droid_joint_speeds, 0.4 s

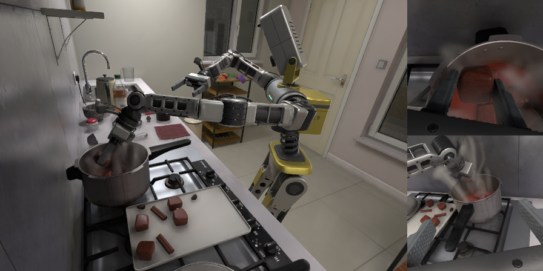R joints 116 31 -106 109 -133 18 67, 501 77 331, 53 80 -27, 84 -55 0, 110. L joints 101 32 -108 40 -106 64 31, 697 438 197, 48 41 -77, 37 -90 -25, 45. Torso joints 458. Base. Camera 354 988 582, 5 -89 -45, -99 -8 6

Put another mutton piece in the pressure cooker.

[0.00, 0.00, 0.00, 0.00, 0.00, 0.00, 0.00, 0.00, -0.30, -0.01, -0.05, 0.01, -0.11, -0.27, 0.22, 0.60, 0.000, 0.000, 0.000, 0.000]
